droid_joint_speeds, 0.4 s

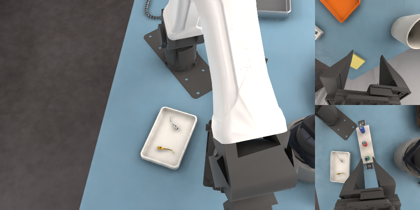R joints 70 24 104 81 80 17, 92 -94 903, -32 -39 -86, -76 64 -1, 28. L joints 1 26 75 80 91 1, 397 296 959, -3 2 -100, 0 100 2, 75. Camera 334 140 1470, -24 -50 -83, -85 52 -7

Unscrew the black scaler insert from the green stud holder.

[-0.70, -0.55, 0.66, -0.43, -0.52, 1.13, 0.63, 0.00, 0.00, 0.00, 0.00, 0.00, 0.00, 0.00]
